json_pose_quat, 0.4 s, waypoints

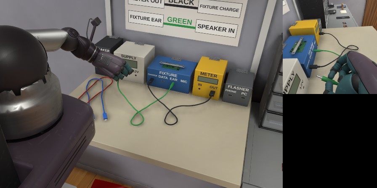R 581 -9 85, 60 -24 -76, -36 -93 1, 0, tips 18 35 106, 19 54 108, 6 45 63, -10 42 56, -22 41 51. Base. Camera -256 -306 579, 80 23 -55, 28 -96 1
{"arm": {"position": [0.581, -0.009, 0.085], "rotation": [0.068, 0.923, -0.170, 0.339], "gripper": 0.000, "thumb": [0.018, 0.035, 0.106], "index": [0.019, 0.054, 0.108], "middle": [0.006, 0.045, 0.063], "ring": [-0.010, 0.042, 0.056], "little": [-0.022, 0.041, 0.051]}, "base": [0.000, 0.000, 0.000]}

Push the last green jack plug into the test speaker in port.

{"arm": {"position": [0.596, 0.094, 0.053], "rotation": [0.029, 0.971, -0.098, 0.216], "thumb": [0.018, 0.041, 0.103], "index": [0.020, 0.046, 0.104], "little": [-0.021, 0.041, 0.051]}}
